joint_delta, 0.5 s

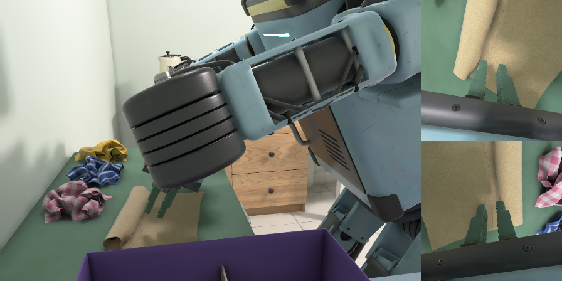R joints 90 27 -92 127 37 -95 8, 407 -60 828, 45 3 -89, 89 -1 45, 15. L joints 101 27 -103 126 41 -86 13, 416 61 829, 45 -5 -89, -89 3 -45, 16. Torso joints 417. Base. Camera 371 716 1153, -10 -95 -28, -99 11 -4

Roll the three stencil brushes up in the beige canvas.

R470479559482698463536509 L510527525493713528405506 B500500500
